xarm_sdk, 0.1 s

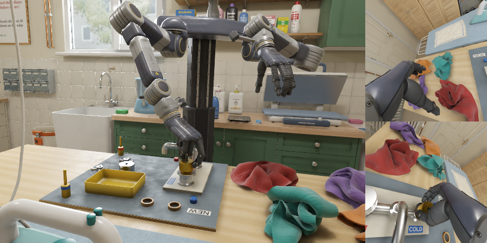R 519 -258 90, 0 2 -100, 77 63 1, 26, tips 23 27 123, 24 65 124, 6 72 125, -10 41 57, -22 41 52. L 545 -15 311, 0 0 -100, -100 0 0, 96, tips 15 12 123, 21 -106 124, 4 -106 125, -13 -107 122, -28 -104 102. Base. Camera 1223 -492 352, -94 28 -18, 28 96 3
right.set_servo_cartesian([519.4, -258.1, 89.7, 179.5, -0.7, 129.3])
right.set_gripper_position(230)
right.move_thumb(22.6, 27.4, 123.3)
right.move_index(23.5, 64.7, 124.0)
right.move_middle(6.0, 72.0, 124.8)
right.move_ring(-9.6, 41.1, 57.4)
right.move_little(-21.5, 41.0, 52.3)
left.set_servo_cartesian([544.8, -14.5, 310.5, 179.9, 0.0, -90.0])
left.set_gripper_position(850)
left.move_thumb(15.0, 12.0, 123.1)
left.move_index(21.1, -105.6, 124.2)
left.move_middle(4.0, -106.2, 125.3)
left.move_ring(-12.6, -106.9, 121.5)
left.move_little(-28.2, -104.4, 102.2)
base.move(0.0, 0.0, 0.0)

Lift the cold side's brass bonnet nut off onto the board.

right.set_servo_cartesian([524.2, -267.0, 91.0, 179.9, -0.2, 134.8])
right.set_gripper_position(83)
right.move_thumb(8.6, 37.4, 120.3)
right.move_index(22.5, 62.7, 124.0)
right.move_middle(5.9, 64.6, 122.3)
right.move_ring(-10.6, 42.1, 56.4)
right.move_little(-21.4, 41.3, 51.2)
left.set_servo_cartesian([545.8, -15.2, 309.7, 179.8, 0.1, -90.0])
